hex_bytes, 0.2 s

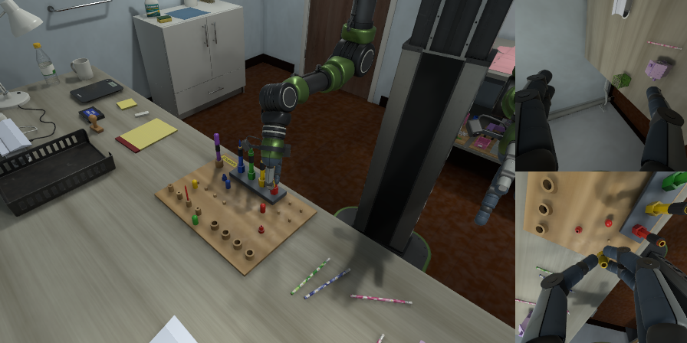R 35 613 675, 0 100 2, 21 -2 98, 7, tips 0 -12 145, 12 11 147, -12 12 147. L 366 369 352, -52 51 -69, 31 86 41, 126, tips 0 75 145, 12 -74 147, -12 -74 147. Base. Camera 775, 0 65 76, 100 1 0

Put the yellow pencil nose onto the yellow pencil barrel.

8C19E67537E1812741FFF800800800800800800800800800800800800800800800000800800800800800800800800800800800800
